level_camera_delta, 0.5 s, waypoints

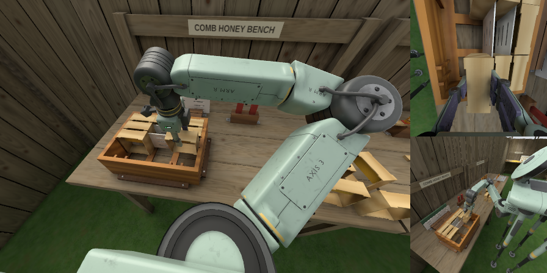R -86 359 315, 3 98 20, 13 -20 97, 39. Base. Head 8 49. Camera 519, 0 75 66, 100 0 0

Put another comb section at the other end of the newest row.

R504550504499500500497 B500500500 E498500
